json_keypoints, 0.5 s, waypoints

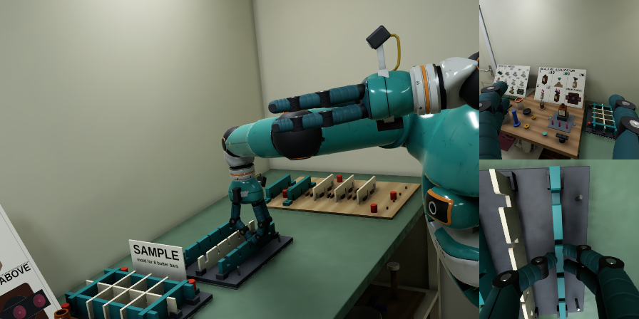R 408 -411 856, -2 4 -100, -64 76 5, 4, tips 0 -10 144, 12 11 146, -12 11 146. L 512 169 1260, 86 -50 -7, -51 -86 -8, 126, tips 0 75 145, 12 -74 147, -12 -74 147. Base. Camera 789 851 1394, -27 -93 -25, -94 31 -11
{"right": {"points": [411.0, -416.3, 975.8, 415.8, -420.5, 855.4, 400.4, -402.3, 856.5], "thumb": [0.0, -10.2, 144.2], "index": [11.5, 10.7, 145.7], "middle": [-11.5, 10.7, 146.0]}, "left": {"points": [408.5, 229.6, 1268.2, 474.9, 106.7, 1254.0, 549.0, 232.1, 1266.1], "thumb": [0.0, 75.1, 145.4], "index": [11.5, -74.1, 146.5], "middle": [-11.5, -74.1, 146.5]}, "base": [0.0, 0.0, 0.000]}

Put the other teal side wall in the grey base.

{"right": {"points": [410.4, -415.4, 974.0, 417.5, -422.6, 853.5, 398.6, -400.1, 854.6], "thumb": [0.0, -12.7, 144.4], "index": [11.5, 12.9, 145.8], "middle": [-11.5, 12.9, 146.2]}, "left": {"points": [408.3, 229.7, 1269.3, 474.7, 106.8, 1255.0, 548.7, 232.2, 1267.0]}, "base": [-0.4, -0.1, 0.000]}
